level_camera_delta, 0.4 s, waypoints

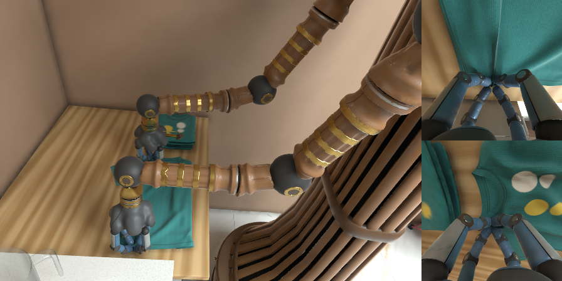R -150 794 831, 0 98 17, -73 12 -68, 4, tips 0 -13 176, 13 -2 175, -2 11 175, -14 2 176. L -145 810 445, 1 99 -17, 65 12 75, 16, tips 0 20 174, 16 0 173, 0 -15 173, -16 0 173. Camera 827, 7 63 77, 99 -12 0

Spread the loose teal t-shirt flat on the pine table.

R500501500500500500496t500507496i490502495m502492495r512498493 L500504500499500500492t500497499i493500497m500505498r506500498
